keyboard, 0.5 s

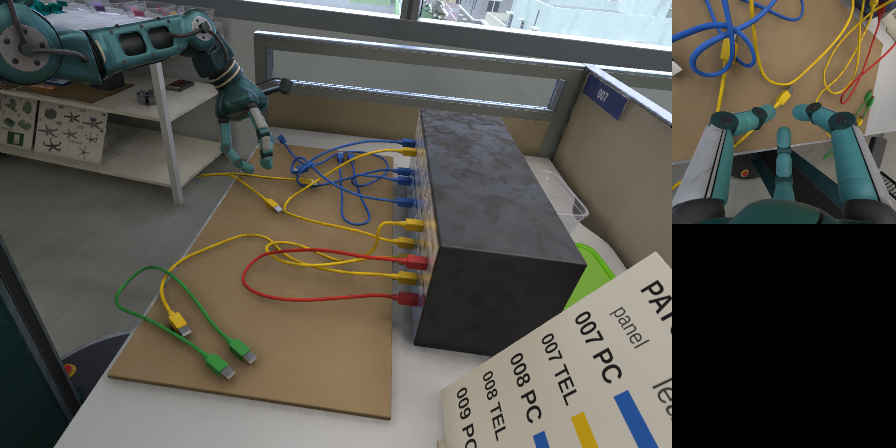R -117 359 706, 36 80 -48, -45 -30 -84, 25, tips 0 -21 153, 18 10 152, -18 10 152. Base. Camera 442, 4 57 82, 100 -7 0

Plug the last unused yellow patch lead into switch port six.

> d12 f23 s22 i1 q5 j1
